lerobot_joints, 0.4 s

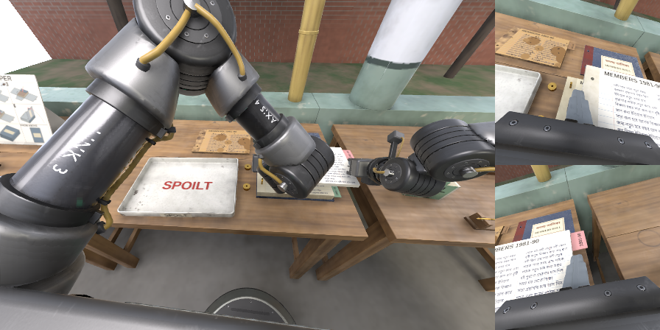R joints 119 47 -125 138 -61 -49 -9, 549 -299 114, 79 1 -61, 3 -100 2, 0. L joints 122 -20 -119 112 -80 -24 46, 538 -23 115, 79 6 -61, 6 -100 -2, 0. Torso joints 624. Base. Head 6 46. Camera 134 7 501, 69 7 -72, 10 -99 0
{"right_j1.pos": 119.0, "right_j2.pos": 46.7, "right_j3.pos": -125.2, "right_j4.pos": 137.7, "right_j5.pos": -60.9, "right_j6.pos": -48.9, "right_j7.pos": -9.1, "right_grip.pos": 0, "left_j1.pos": 122.1, "left_j2.pos": -19.9, "left_j3.pos": -119.1, "left_j4.pos": 111.6, "left_j5.pos": -79.7, "left_j6.pos": -23.5, "left_j7.pos": 46.0, "left_grip.pos": 0, "t1.pos": 623.9, "forward.pos": 0.0, "left.pos": 0.0, "turn_left.pos": 0.0, "pan.pos": 5.8, "tilt.pos": 45.8}

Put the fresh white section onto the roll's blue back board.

{"right_j1.pos": 118.6, "right_j2.pos": 46.9, "right_j3.pos": -124.4, "right_j4.pos": 137.8, "right_j5.pos": -59.7, "right_j6.pos": -48.7, "right_j7.pos": -10.1, "right_grip.pos": 0, "left_j1.pos": 122.1, "left_j2.pos": -19.8, "left_j3.pos": -118.8, "left_j4.pos": 111.6, "left_j5.pos": -79.0, "left_j6.pos": -24.4, "left_j7.pos": 46.0, "left_grip.pos": 0, "t1.pos": 624.0, "forward.pos": -0.3, "left.pos": 0.0, "turn_left.pos": -0.1, "pan.pos": 5.7, "tilt.pos": 45.8}
